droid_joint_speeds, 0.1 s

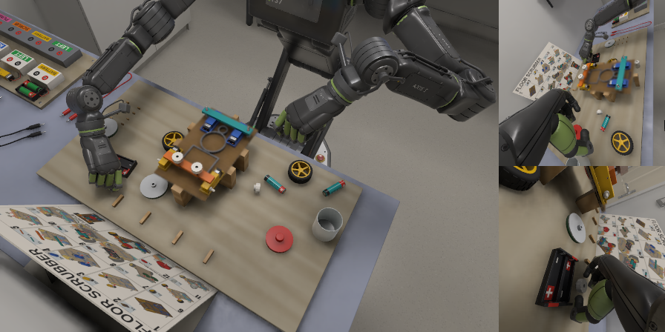R joints 65 18 -47 33 81 -52 -90, 721 -207 842, 45 -13 -88, 26 96 0, 23, tips 16 20 106, 17 74 108, 6 44 74, -10 40 66, -21 39 60. L joints 66 57 -45 114 84 -81 6, 456 204 1044, 0 0 -100, -70 71 1, 23, tips 16 -21 106, 16 -73 108, 7 -44 74, -10 -40 66, -21 -39 60. Torso joints 411. Base. Camera 912 334 1639, -47 -26 -85, -51 86 2

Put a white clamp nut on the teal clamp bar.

[-0.05, 0.09, -0.02, 0.19, -0.03, -0.02, 0.11, 0.76, 0.000, 0.000, 0.000, 0.000, 0.000, 0.000, 0.000, 0.000, 0.000, 0.000, 0.000, 0.000, 0.000, 0.000, 0.000, 0.00, 0.00, 0.00, 0.00, 0.00, 0.00, 0.00, 0.76, 0.000, 0.000, 0.000, 0.000, 0.000, 0.000, 0.000, 0.000, 0.000, 0.000, 0.000, 0.000, 0.000, 0.000, 0.000, 0.000, 0.000, 0.000, 0.00]
